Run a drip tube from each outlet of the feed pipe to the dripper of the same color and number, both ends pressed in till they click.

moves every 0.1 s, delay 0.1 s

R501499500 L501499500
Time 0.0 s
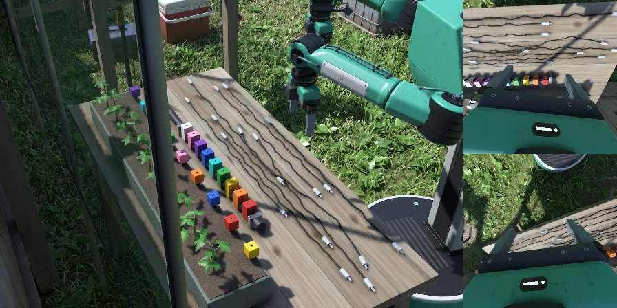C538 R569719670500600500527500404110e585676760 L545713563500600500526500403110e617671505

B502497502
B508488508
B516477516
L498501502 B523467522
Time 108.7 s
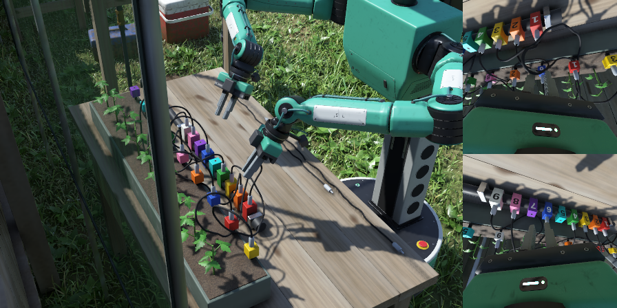C538 R489743621461586466582516446019e500685731 L510736538451586483506483402019e622674511

R503491539516491497500 L534498522494510486500e500486503
R501496540515491497500 L533500523494510486500e497488504
R501499541515491498500 L532502524494510485500e494489505
R501501542516491498500 L530504523495509485500e491491506
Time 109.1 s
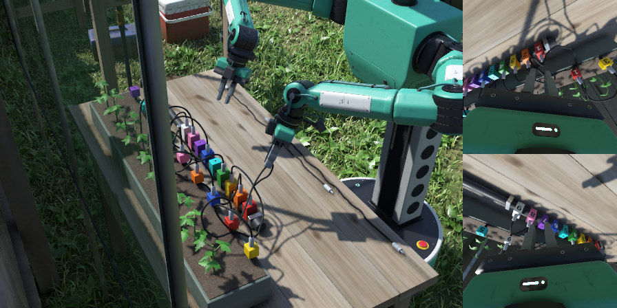C538 R490741636468592480589522460019e502681738 L523736546465592481488475404019e624670512

R501502541516491498500 L528504522495509485500e489492506
R502504540516491498500 L527505521494510485500e487492507
R503504540515491498500 L526506521494510486500e485493508
R503505540515492498500 L524507520494509486500e483495509
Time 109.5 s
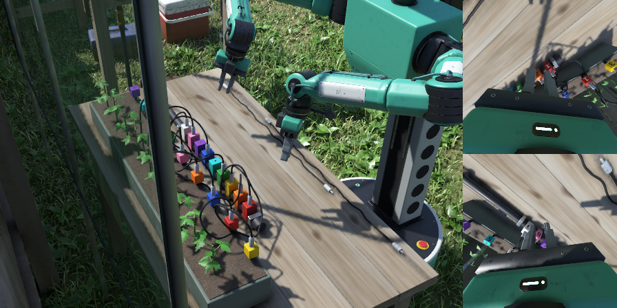C538 R491742654473596498594526479019e505678746 L536738555483595476468471410019e620665515

R503506540516492498500 L523508520494509485500e480495510
R504507540516491498500 L522509519495510485500e479497511
R504507539515491498500 L522510518495510486500e479497512
R505508539516491498500 L522511518494510486500
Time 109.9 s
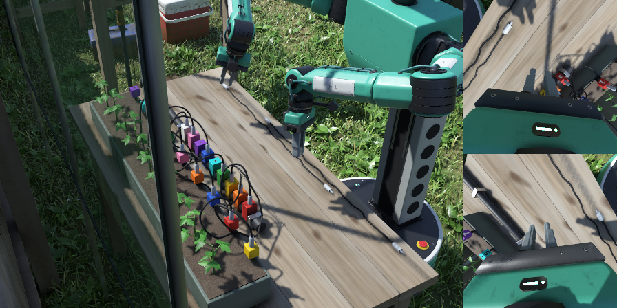C538 R492745671475595517597525499019e508677753 L546742563500595468449473418019e612663519

R505509539516491499500 L520511517494510486500
R504511538515491499500 L519513517494509485500
R504512537515491498500 L518515516494509486500
R504514536516491498500e503501508 L518517515495510486500
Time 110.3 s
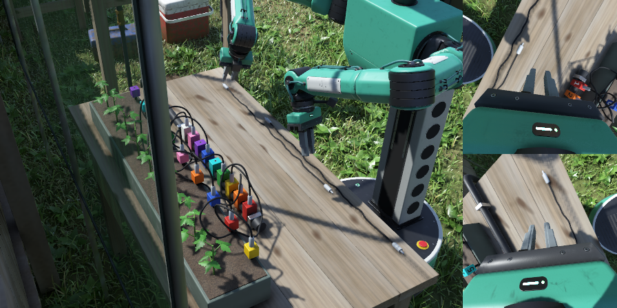C538 R494750688474590534596521518019e510679759 L554748570514589458432478430019e602663525

R504516535516492498500 L518518513495510486500
R503518533516492498500 L517521510494510486500
R502522532515491498500 L516524509494510486500e473514519
R501525528515491498500 L514527506494509486500e473519520
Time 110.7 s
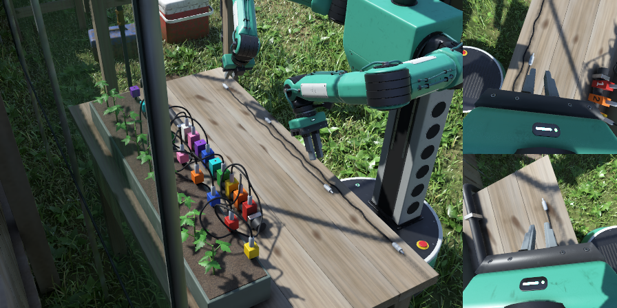C538 R495758704472581551593511535019e512681762 L562757576525581447419488443019e591667533

R500527524515492499500 L512529503495509486500e476522518
R499525516511494499500 L509527499497507490500
R499520509506496499500 L506521497498504495500
R500511504 L504512497
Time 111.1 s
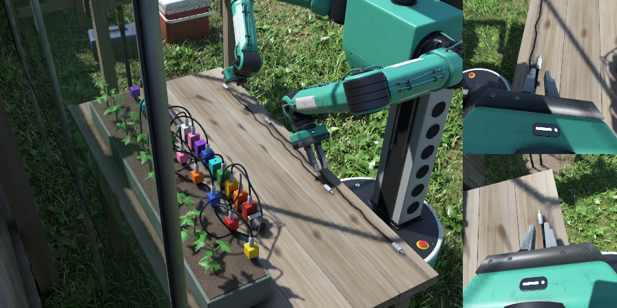C538 R495771713468571563589500546019e510686760 L566770576532571437411500454019e581677541

hold
hold
R502499499 L501499500500500500500
R501499500 L502500499
R497501507 L506503491
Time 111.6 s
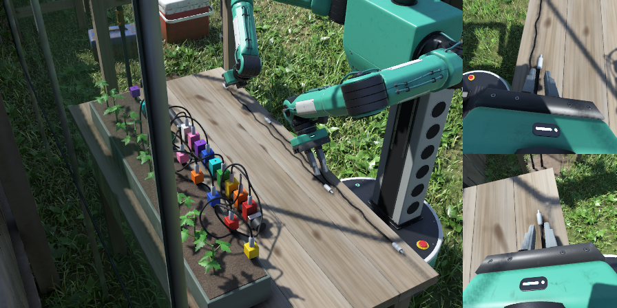C538 R495772714467571563589500546019e510686759 L566771576532571437411500454019e580678541

R494504513 L510505483
R494507514 L511508483
R495509513 L509510486
R496509509 L506510491
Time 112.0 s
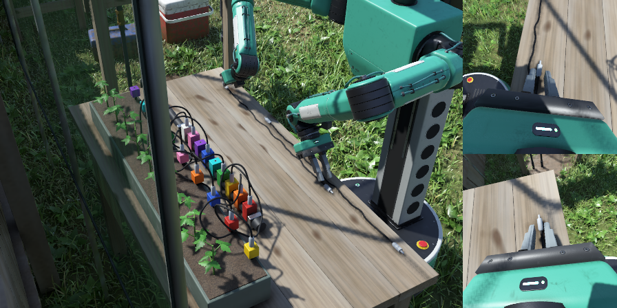C538 R492774719468571563589500546019e512688764 L570774570532571437411500454019e584679536

R498508505 L503509495
R500507501 L502507498
R501505500 L501505499
hold
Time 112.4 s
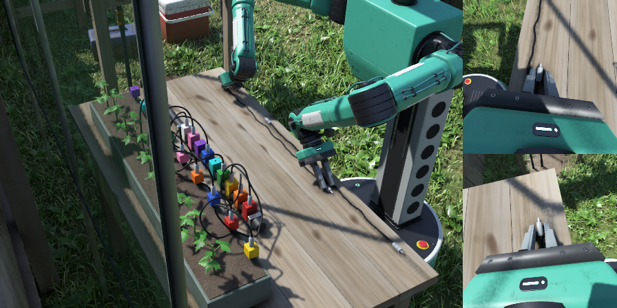C538 R491778721468571563589500546019e512689765 L571777568532571437411500454019e585681536

L501500500
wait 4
L502500499
hold
hold
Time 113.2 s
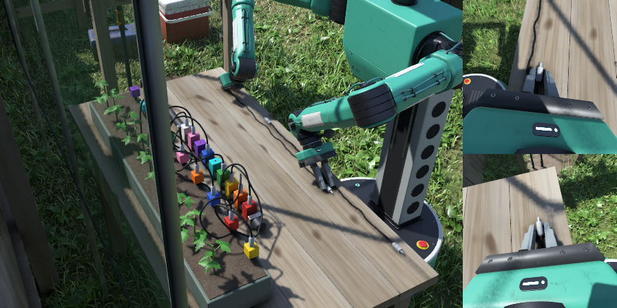C538 R491778721467571563589500546019e512689764 L570778568532571437411500454019e585682536

hold
R501499500500500500481 L501499500500500500481
hold
hold
hold
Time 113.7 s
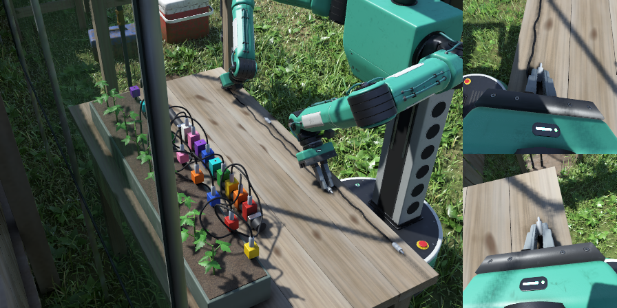C538 R491778721468571563589500546011e512689764 L571778568532571437411500454011e585682536

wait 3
R501499499
hold
hold
R501491499 L500490500
R500483498499500501500 L498479500500499501500e503484500
R496472498495503501500e507487511 L491466502502497505500e509474497
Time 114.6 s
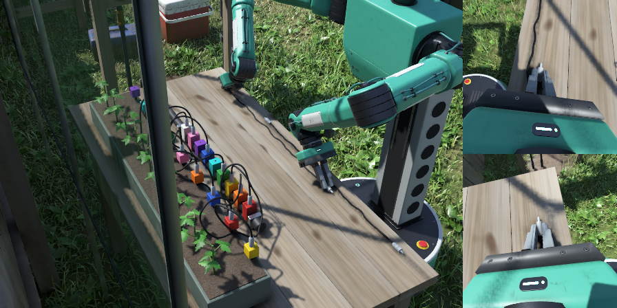C538 R491777721468571563589500546011e512689765 L570776568532571437411500454011e585681536

R491464497491506502500 L483456504505495509500e516470492
R487462495487508503500 L477452505506493511500e518470492
R484464494485510503500 L473454505507492512500e518473493
R480465494485510503500 L468457505507491514500
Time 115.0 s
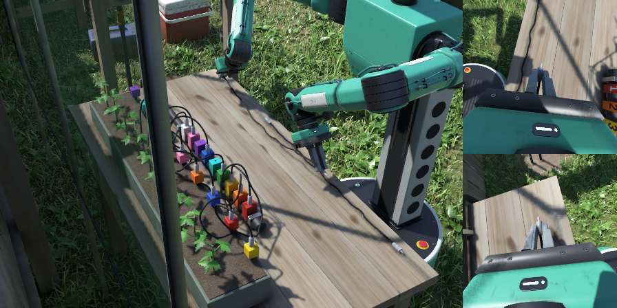C538 R487764719470578555592508539011e518683772 L563759569528578444415493448011e591668533

R479466492485510503500 L464459504507491514500
R477467491485510503500 L462462503507492514500
R475467490485509503500 L460464502507492514500
R473468489484509503500 L458466502507491514500
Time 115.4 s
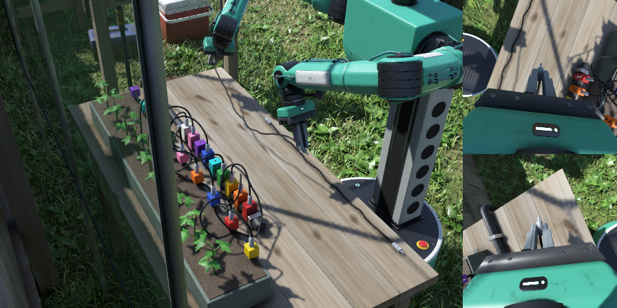C538 R477749716474588540596519520011e523681779 L547741572518588457425483436011e597660531

R471470488484510503500 L456468502507491514500e498492505
R468471487485510503500 L454470502507492514500e495493507
R466472486485510504500 L453471503507492514500e492497508
R465473484484510504500 L452475503507492514500e490500509
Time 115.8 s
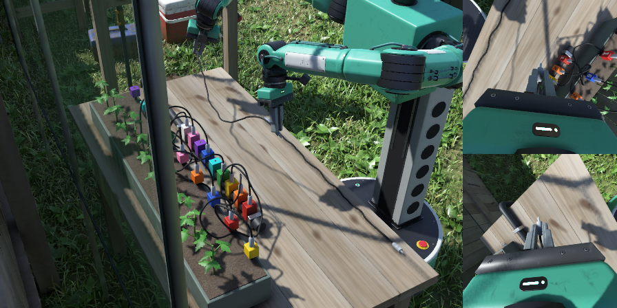C538 R461734711474594521596527498011e523678778 L524725574502595470441477423011e596656534

R463473483484510504500 L451477504507492515500e487501511
R460473482484510504500 L450478507507491515500e484504513
R458475480484510503500 L450481510507491515500e481505516
R457476478484510503500 L450485515507492515500e479505519
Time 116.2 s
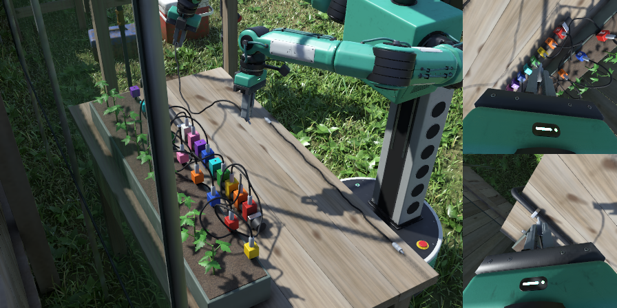C538 R446724705471596504593529478011e520676774 L505716576487597479455475414011e591656538

R456476476484510504500 L451489521508492515500e478507521
R458479474485509504500e484494470 L455495528508491514500e477509523
R460481470485509504500e484495468 L459500533507491514500e477511524
R466486467485510504500e485499470 L468508540506492515500e480511521
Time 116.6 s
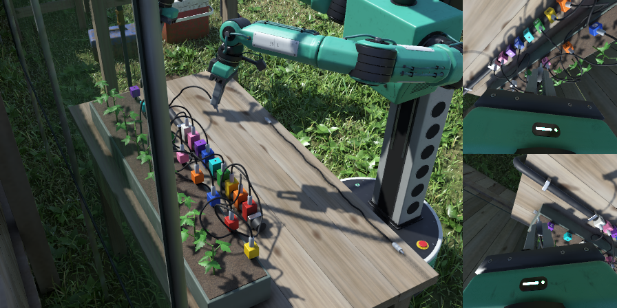C538 R425715695467593486587525458011e514673763 L483711586469594488472479406011e582658547

R474492465484510504500e487504473 L478518544507492515500e483513516
R484500465485510504500e491507482 L492528542507492514500e490514508
R493508467485510504500e494510490 L505536536507492513500e494514501
R500517470485509503500 L512543526507492513500e497517495
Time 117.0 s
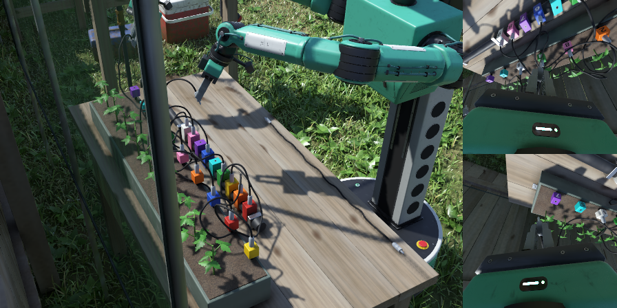C538 R412712679457585470577517438011e508675753 L473720606449586492490485402011e576663554

R503523476485509503500 L512547517507493513500e498523492
R503530482486509503500 L505550508507493513500e496530493
R502535487487508503500 L497550501507492512500e494538495
R502534491490506502500 L493542497505494509500e493536499
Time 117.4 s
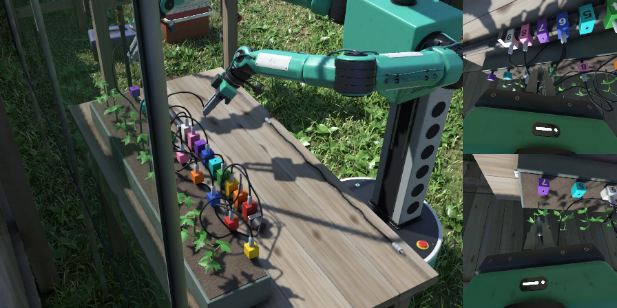C538 R412722670449576460568506427011e508680755 L476739612436576494502494400011e575671551

R502530495494503501500 L492532495502497505500e494528502
R503522498 L494520495501499502500e496517503
R503514500 L497511496
R502506500 L499504498
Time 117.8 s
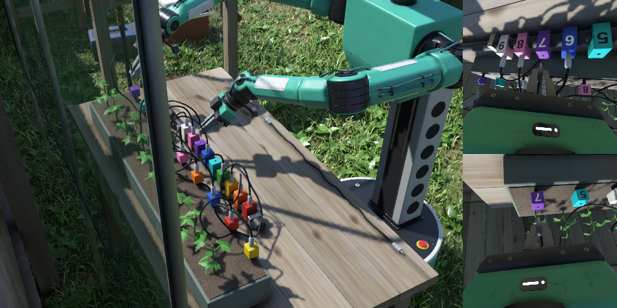C538 R412736667445571455563500422011e508686756 L472754611430571494508500400011e573683551

hold
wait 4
R502498499
hold
hold
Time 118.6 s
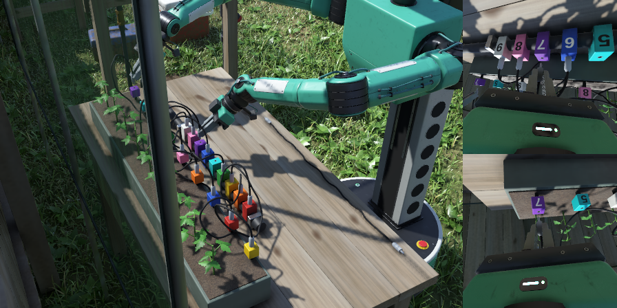C538 R412737667445571455563500423011e508687756 L471755610430571494508500400011e572684551

hold
R502501498 L502502499500500501500
R502505498499501500500 L502505499
R502506498 L502506499
R501504499 L501505500
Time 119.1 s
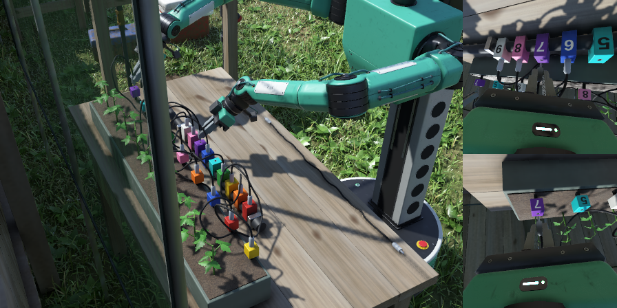C538 R412739666445570455563499422011e508687756 L472757610429570494508500400011e572685551

R502504500 L501504500
R502505500 L501504500
R501507500501500499500 L502507499500500499500
R501511499502499498500 L501512499500500498500
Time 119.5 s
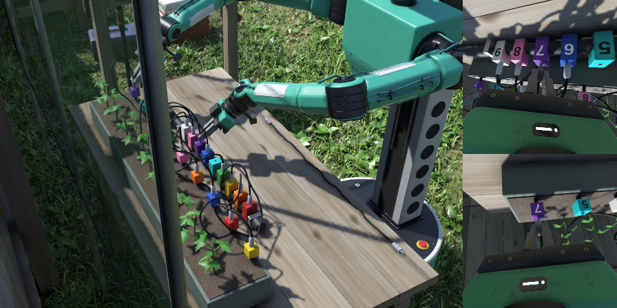C538 R412741666445570455563499422011e508688756 L472759610429570494508500400011e572687551

R501518499503500497500 L501519499500500496500
R501524499503500496500 L500524499501500495500e495511507
R501525499 L500526499501500494500e495511507
R500527499504499495500 L500529500e495512508
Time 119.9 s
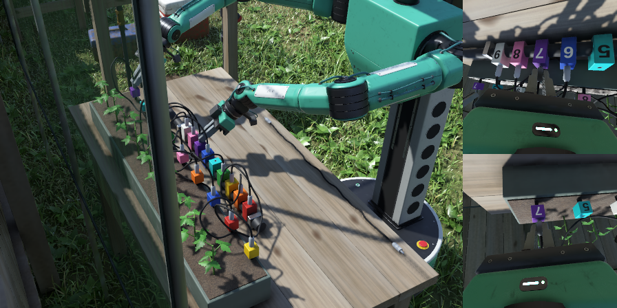C538 R412743666445570455563500422011e507689754 L472761610429571494508500400011e572688552

R500528498 L500529500
R501524499503500495500 L500524500
R501517499502500497500 L500517500501500496500
R501509499501500498500 L501509500500500498500
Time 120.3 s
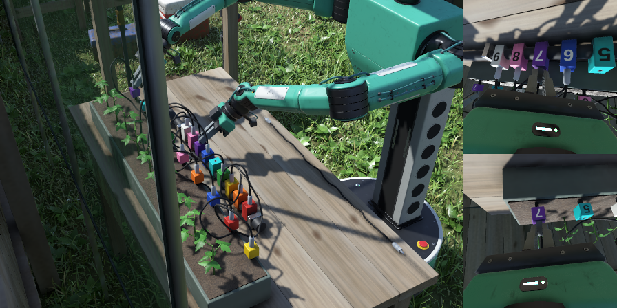C538 R412744666445570456563500422011e507690753 L472762610429570494508500400011e571689553

R502502499500499499500 L501502500500500499500
R502497499 L501497500500500500500
R502496499500500500500 L501495500
R502495499
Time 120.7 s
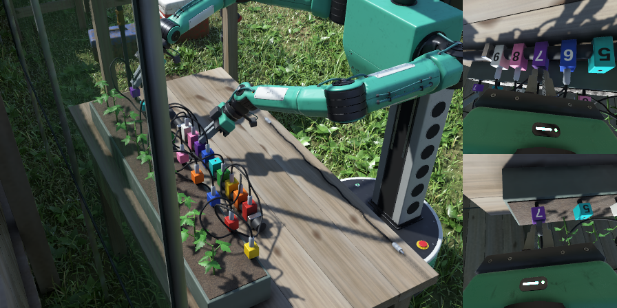C538 R412744667446571455563499422011e508690755 L472762610429570494508499400011e572689552

hold
hold
R503497500500500500500 L502498500
hold
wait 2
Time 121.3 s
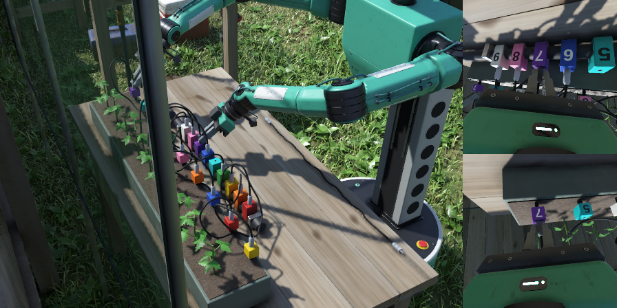C538 R412744666446571455563499422011e508689756 L472762610429570494508499400011e572689551

R503497500500500500510 L502498500500500500510
R503497500500500500508 L502498500500500500508
hold
R502500500
R503500502 L505498499
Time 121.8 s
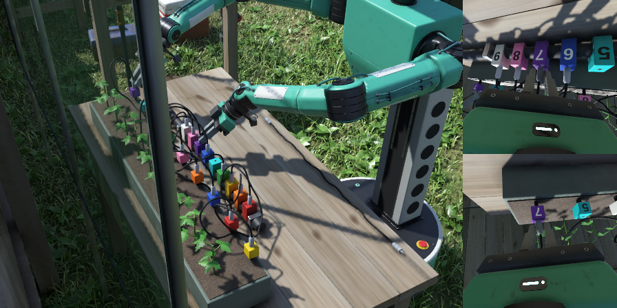C538 R413743667445571455563499422019e508689756 L472761610429571494508499400019e572688551

R511496507500500501500 L514491500
R520491513501499501500 L524482500500501499500
R530487517505497500500 L534471497498503496500e514474484
R536486516509494498500 L539466491496505492500e518463483
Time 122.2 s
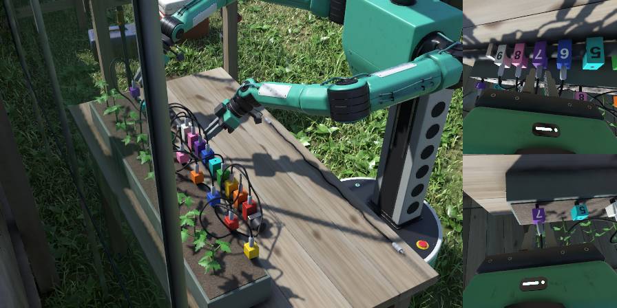C538 R417742670445571455563500423019e510689761 L477758610430571494507499400019e574686548

R540488512513491497500 L541468484494507489500e522462482
R543491507515490497500 L542474477493508487500e525465482
R546494502516490497500 L543481471493508486500e528471480
R548496499516490497500 L543487467493509485500e529477480
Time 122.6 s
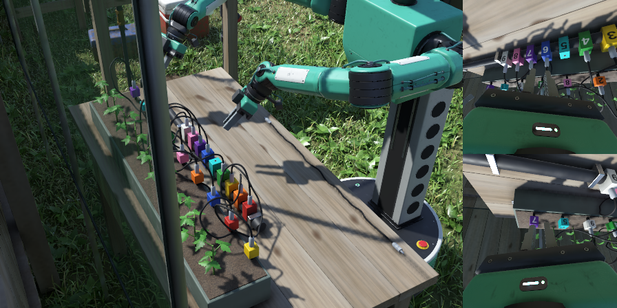C538 R436737675454581464573512433019e516684770 L497743602442581493495489401019e588666537

R548498497516490497500 L543492465493509485500e529482481
R547500496517490497500 L543495465493509485500
R547501494517490496500 L544499464492508485500
R546502492516490496500e492488485 L544501463492508486500e528493483
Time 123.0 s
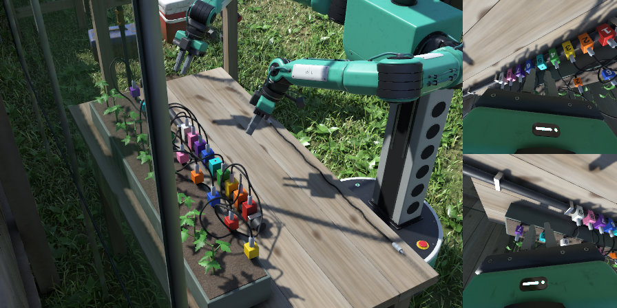C538 R454736674461589476582522447019e516681770 L513740588457590491481481404019e598661530

R545504490516490497500e491487481 L544502464493509486500e527493485
R544505490516490497500e489489477 L544503465493509485500e526495487
R544505490516489496500e488490473 L544504465492508485500e525497488
R543506489516490496500e487489470 L544505465492508485500e524498489
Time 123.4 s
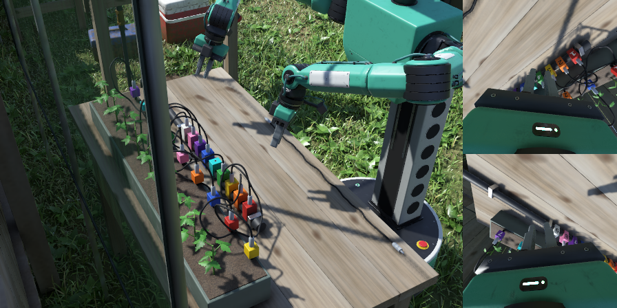C538 R473738670468594493590528466019e513676763 L531741572475596485464476410019e611657522

R541506488516490497500 L545506467493509486500e524498490
R541507488516490497500 L545506467493509486500
R540508489516490497500 L545506467492508485500
R540509489516490497500 L545507468492508485500
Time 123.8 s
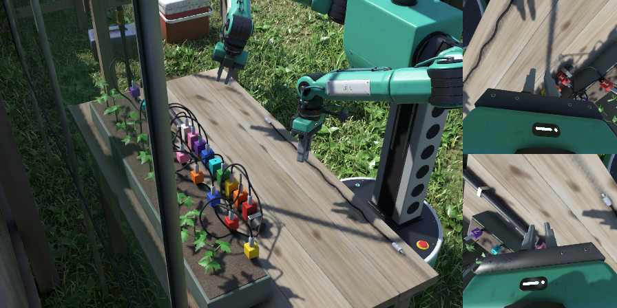C538 R491741665472595512595529488019e507671749 L550744557492597476447475419019e623656517

R539510488515490497500 L545508468492508486500e525516486
R538511488515490497500 L544508468492508486500e527527483
R537512488516491497500 L544510468492508485500e524524487
R537514489516491497500 L543512469492509486500e523513492
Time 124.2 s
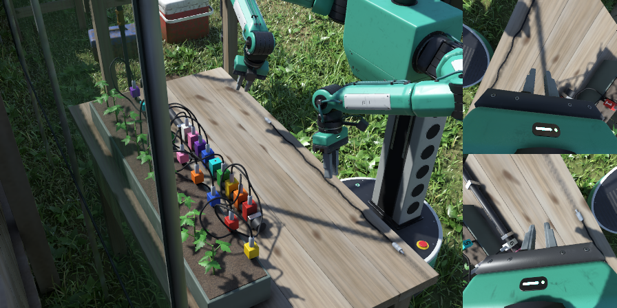C538 R508745659474592530596525510019e503669729 L569747543509593464433479429019e634663511

R535515490515490497500 L543513470492509486500e523513493
R534517491515490497500e503503444 L542514471492508486500e524521491
R532520492515490497500e508497441 L541518471493508486500
R529524493515490497500e510505443 L539522472493508486500e517519495
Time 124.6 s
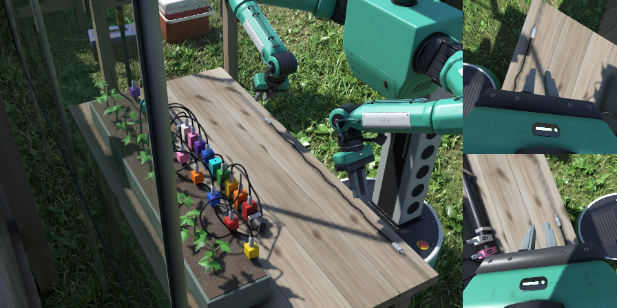C538 R523753654472584547594515529019e502670704 L587753528522584451420487441019e646671507

R524530496516490497500e509520448 L536527473492508486500e514525495
R517533499514492497500e507528460 L528530478493507488500e507524496
R509529502508495498500e504524477 L518527485495505492500e502521497
R503521505503498499500 L509519493497503496500e501518498
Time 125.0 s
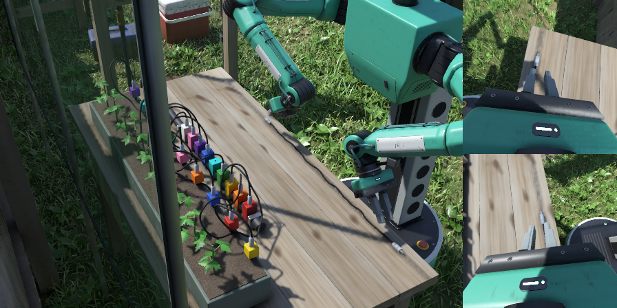C538 R533765651468572561590502544019e505677682 L602765516531573440412498452019e653680504

R501510504 L504509499
hold
hold
hold
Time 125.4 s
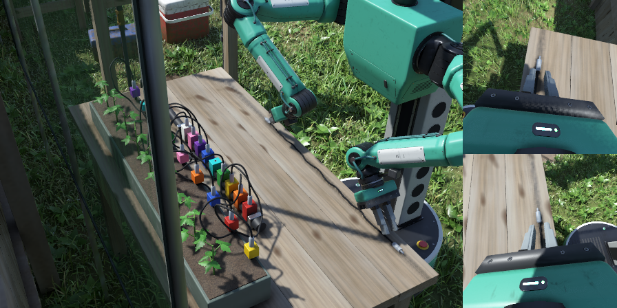C538 R534771652467571563589500546019e506681679 L605771514532571437411500454019e654685504

hold
R499500502 L499498501
L499498502
R500500502
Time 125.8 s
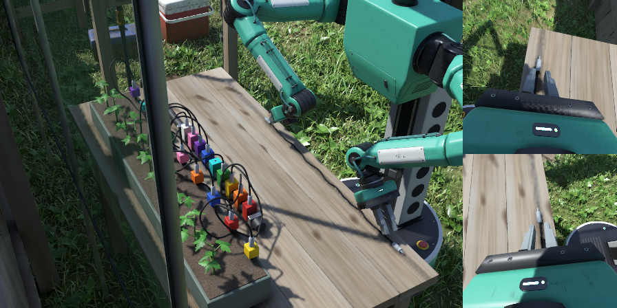C538 R534771652467571563589500546019e506681680 L604771514532571437411500454019e654685504

hold
hold
R494503510 L506502494
R489506518 L511506488e516509500
R490508519 L511508487e518513500
